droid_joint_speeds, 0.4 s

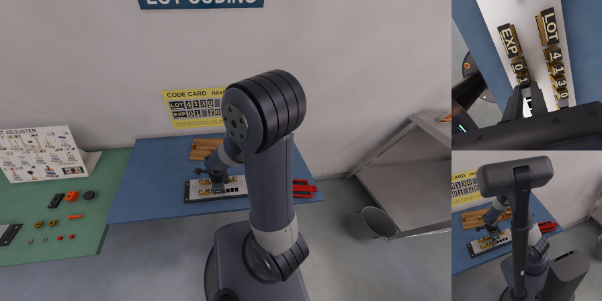R joints -28 30 119 -1 31 -60, 328 143 52, 0 -1 -100, 100 -1 1, 15. Torso joints 542. Base. Head -6 50. Camera 17 146 713, 63 -7 -77, -11 -99 0

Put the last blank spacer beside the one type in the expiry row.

[0.00, 0.05, 0.00, 0.00, -0.05, 0.00, 1.00, 0.000, 0.000, 0.000, 0.000, 0.00, 0.00]
